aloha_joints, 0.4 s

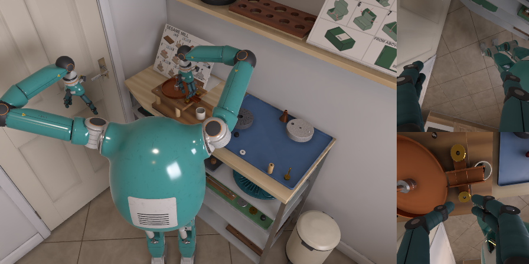R joints 122 53 -99 101 -63 76 22, 435 -94 185, 0 0 -100, -72 -70 0, 29, tips 0 -23 146, 12 22 147, -12 22 147. L joints 80 121 -50 131 -57 94 -74, 251 378 240, 0 -1 -100, -35 -94 1, 126, tips 0 75 145, 12 -74 147, -12 -74 147. Torso joints 482. Base. Camera -797 -186 1198, 69 2 -73, 2 -100 0
[1.398, 2.107, -0.871, 2.293, -0.998, 1.637, -1.294, 1.00, 0.000, 0.075, 0.145, 0.012, -0.074, 0.147, -0.012, -0.074, 0.147, 2.136, 0.930, -1.723, 1.765, -1.097, 1.335, 0.376, 0.23, 0.000, -0.023, 0.146, 0.012, 0.022, 0.147, -0.012, 0.022, 0.147, 0.482, 0.000, 0.000, 0.000]

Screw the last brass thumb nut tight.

[1.397, 2.105, -0.872, 2.293, -0.999, 1.637, -1.293, 1.00, 0.000, 0.075, 0.145, 0.012, -0.074, 0.147, -0.012, -0.074, 0.147, 2.108, 0.928, -1.708, 1.772, -1.122, 1.331, 0.253, 0.23, 0.000, -0.024, 0.146, 0.012, 0.023, 0.147, -0.012, 0.023, 0.147, 0.482, 0.000, 0.000, 0.000]
